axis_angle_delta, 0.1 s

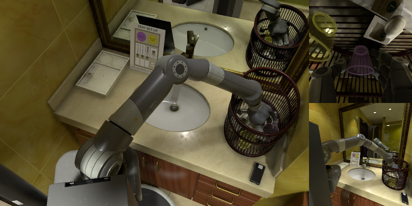R 254 -730 75, -31 -43 -85, 81 -58 0, 59, tips 0 -42 176, 30 35 177, 0 41 178, -30 40 178. Base. Camera -277 -169 1184, 57 -3 -82, -12 -99 -5

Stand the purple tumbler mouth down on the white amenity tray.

position: 0.3 0.1 2.5; rotation: 0.79 -0.61 0.00 4.5; gripper: 4.5; thumb: 0.0 0.7 -0.2; index: 0.0 0.0 0.0; middle: 0.0 -0.7 -0.1; ring: 0.0 -0.5 -0.1
base: 0.0 0.0 0.0
